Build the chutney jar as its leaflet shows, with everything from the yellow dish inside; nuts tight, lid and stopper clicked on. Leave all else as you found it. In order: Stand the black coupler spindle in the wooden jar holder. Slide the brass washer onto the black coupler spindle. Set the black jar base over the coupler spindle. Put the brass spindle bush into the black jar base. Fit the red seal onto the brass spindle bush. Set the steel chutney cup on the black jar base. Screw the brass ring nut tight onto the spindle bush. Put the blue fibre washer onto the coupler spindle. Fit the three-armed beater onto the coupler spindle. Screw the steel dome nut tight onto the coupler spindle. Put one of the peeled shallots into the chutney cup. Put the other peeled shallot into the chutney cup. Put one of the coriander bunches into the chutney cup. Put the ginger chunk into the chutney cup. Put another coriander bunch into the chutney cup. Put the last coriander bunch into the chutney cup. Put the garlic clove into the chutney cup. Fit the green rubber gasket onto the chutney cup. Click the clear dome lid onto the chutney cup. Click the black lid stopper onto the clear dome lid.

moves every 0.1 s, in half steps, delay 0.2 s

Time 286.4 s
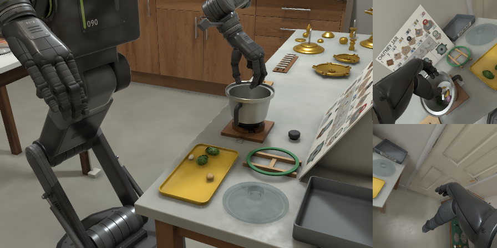C527 R444566403500600499576500435096t515488623i521606624m504606625r487607622l472604602e356551427 L536603509500600500419500559031t515477625i524430625m507430626r490459563l478460557e545558596

L452522409r500500502e493520388
L453526411497498500500r500500502l501500501e484524394
L452534412r500501501e476528397
L453538414
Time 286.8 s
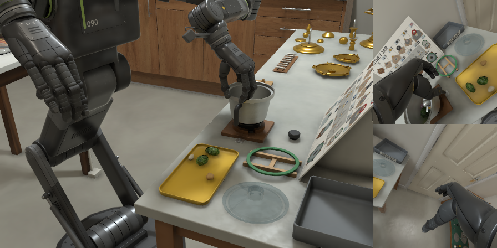C527 R444566403499600500576500435096t515488623i521606624m504606625r487607622l472604602e356551427 L526606490500600501419500559031t515476625i524430625m507430626r490459565l478460559e544563572

L455540415
L456544419
L459552425
L463554432e455524432
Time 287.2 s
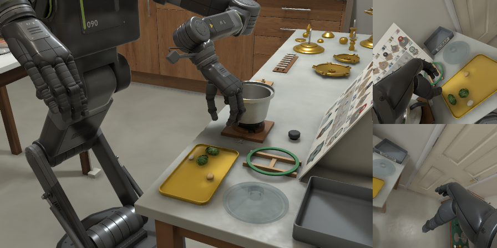C527 R444566403499600500576500435096t515488623i521606624m504606625r487607622l472604602e356552427 L518613474500600500419500558031t515476625i524430625m507430626r490460566l479460559e539567558

L470552448
L480544466
L492534486
L499524499
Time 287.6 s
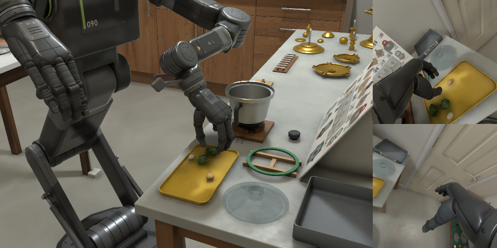C527 R444566403500600500576500435096t515488623i521606624m504606625r487607622l472604602e356552427 L510625459500600500419500558031t515476625i524430625m507430626r490460566l479460559e529574543

L501512504500500500500
hold
hold
hold
